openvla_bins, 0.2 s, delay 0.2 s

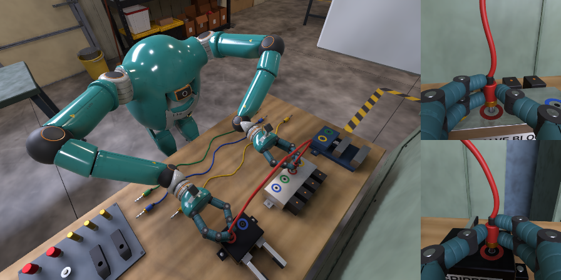R 44 229 475, 74 50 -44, -67 55 -50, 7, tips 0 -12 144, 12 12 146, -12 14 146. L 260 74 595, 60 60 -53, -79 53 -30, 8, tips 0 12 145, 12 -12 146, -12 -13 147. Base. Camera 586, -6 -66 -75

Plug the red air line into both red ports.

128 131 132 128 128 128 0 128 128 128 128 128 128 128 128 128 129 131 131 128 128 128 0 128 127 127 128 129 127 128 130 127 128 128 128
